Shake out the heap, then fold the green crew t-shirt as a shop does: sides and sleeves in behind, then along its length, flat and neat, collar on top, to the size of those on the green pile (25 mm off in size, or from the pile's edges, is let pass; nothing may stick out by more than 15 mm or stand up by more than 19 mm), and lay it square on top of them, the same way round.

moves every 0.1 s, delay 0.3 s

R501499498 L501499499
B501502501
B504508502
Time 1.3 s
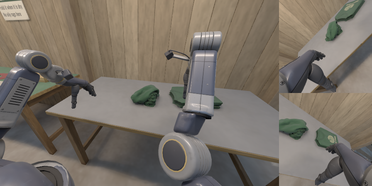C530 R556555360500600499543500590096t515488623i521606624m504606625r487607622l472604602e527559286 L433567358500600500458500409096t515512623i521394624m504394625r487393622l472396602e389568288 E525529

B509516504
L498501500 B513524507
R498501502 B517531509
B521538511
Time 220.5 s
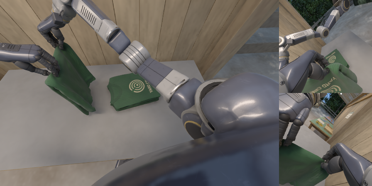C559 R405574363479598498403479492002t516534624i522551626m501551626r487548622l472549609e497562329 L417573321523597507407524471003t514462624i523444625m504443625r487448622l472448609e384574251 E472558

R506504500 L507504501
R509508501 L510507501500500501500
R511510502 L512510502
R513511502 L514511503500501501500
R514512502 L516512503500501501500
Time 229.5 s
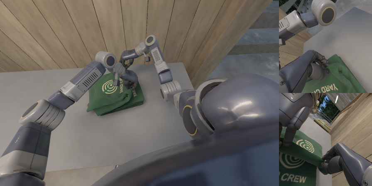C559 R476628385465594496407465490002t516535624i522551626m501551626r487548622l472549609e540607322 L487629342487599496404486475002t515463624i525446625m503444625r487449622l472449609e419585282 E472558

R510514501500500502500 L509513501500500502500
R507510500 L507510500500500502500
R504507500 L505506499
R502503500500500500500 L502502499
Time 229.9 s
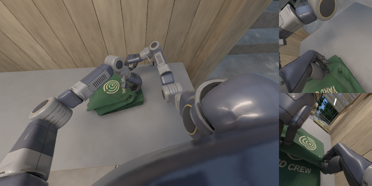C559 R481636386461592496409461490002t516535624i522552626m501551626r487548622l472549609e542609321 L493637343483599495405483475002t515463624i525446625m503444625r487449622l472449609e425585284 E472558

hold
hold
hold
hold
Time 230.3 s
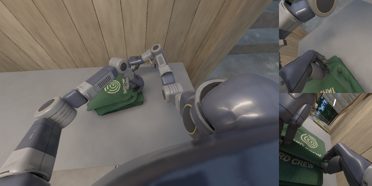C559 R483640387460591496409459490002t516535624i522552626m501551626r487548622l472549609e542609321 L495640344482598495405481475002t515463624i525446625m503444625r487449622l472449609e428586285 E472558

R499499498 L499499498
L498499498
R499499498
hold
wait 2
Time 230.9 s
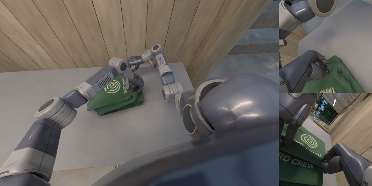C559 R483640387460591496409459490002t516535624i522552626m501551626r487548622l472549609e542609321 L494640344482598495405481475002t515463624i525446625m503444625r487449622l472449609e428586284 E472558

hold
hold
hold
hold
hold
hold
hold
hold
L500499498
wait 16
R501500499500500501500 L501500499500500501500
R503501500 L503502500
R506503501500501502500 L505504500499500502500
R508504502 L506505501499499502500
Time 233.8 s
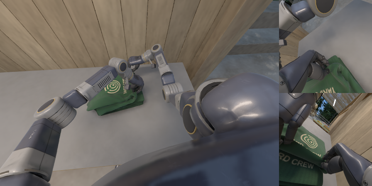C559 R483640387459591496409459490002t516535624i522552626m501551626r487548622l472549609e542609320 L494640344482598495405481475002t515463624i525446625m503444625r487449622l472449609e428586284 E472558

R510506502500500502500 L507506501499500503500
R510506502500500503500 L507507501499500503500
R509506502500500503500 L508507501500500503500
R509506502500500502500 L507507501500500503500
